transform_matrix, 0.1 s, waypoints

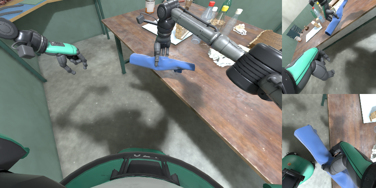R 552 -48 153, -57 1 -82, 82 -2 -57, 28, tips 20 18 125, 19 63 127, 4 58 127, -13 55 122, -28 52 109. L 444 303 193, -1 0 -100, -70 72 0, 20, tips 15 -22 124, 16 -72 125, 6 -43 74, -10 -41 66, -21 -39 60. Base. Head 4 52. Camera 111 4 526, 55 4 -83, 6 -100 -1
right matrix: 0.024 0.822 -0.569 0.552 1.000 -0.022 0.011 -0.048 -0.004 -0.569 -0.822 0.153; gripper: 0.028; thumb: 0.020 0.018 0.125; index: 0.019 0.063 0.127; middle: 0.004 0.058 0.127; ring: -0.013 0.055 0.122; little: -0.028 0.052 0.109
left matrix: -0.718 -0.696 -0.010 0.444 -0.696 0.718 -0.004 0.303 0.010 0.004 -1.000 0.193; gripper: 0.020; thumb: 0.015 -0.022 0.124; index: 0.016 -0.072 0.125; middle: 0.006 -0.043 0.074; ring: -0.010 -0.041 0.066; little: -0.021 -0.039 0.060
base: 0.000 0.000 0.000
head: 0.064 0.903

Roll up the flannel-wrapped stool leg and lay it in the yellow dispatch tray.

right matrix: 0.022 0.827 -0.561 0.551 1.000 -0.019 0.011 -0.047 -0.002 -0.561 -0.828 0.154; gripper: 0.014; thumb: 0.018 0.053 0.115; index: 0.020 0.041 0.119; middle: 0.005 0.046 0.121; ring: -0.012 0.051 0.120; little: -0.027 0.053 0.110
left matrix: -0.718 -0.696 -0.009 0.444 -0.696 0.718 -0.004 0.304 0.009 0.003 -1.000 0.194; index: 0.015 -0.071 0.125; middle: 0.006 -0.044 0.074; little: -0.021 -0.039 0.059
head: 0.063 0.900
